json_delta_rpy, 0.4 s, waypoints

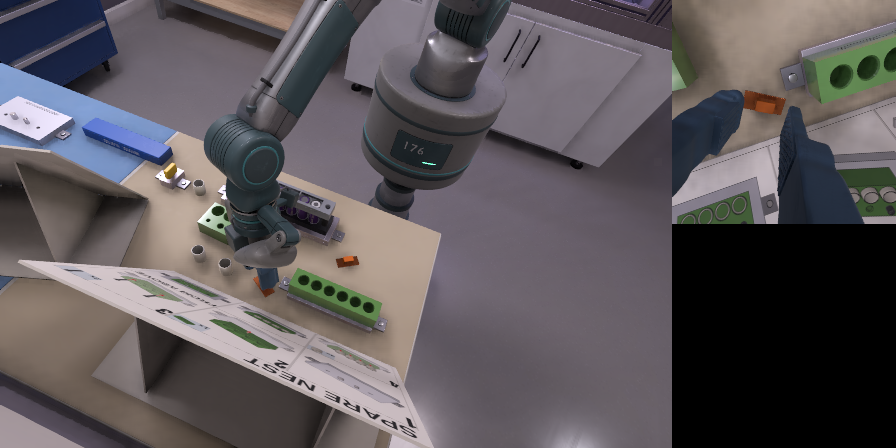R 670 -225 47, 12 16 -98, 60 77 21, 36. Base. Camera 950 -111 605, -61 -5 -79, -26 95 14

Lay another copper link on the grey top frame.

{"arm": {"position": {"x": -1.6, "y": -1.1, "z": -31.3}, "rotation": {"roll": 0.1, "pitch": -0.5, "yaw": 0.3}, "grip": 0.30}, "base": {"forward": 0.2, "left": 0.0, "turn_left": 0.0}}
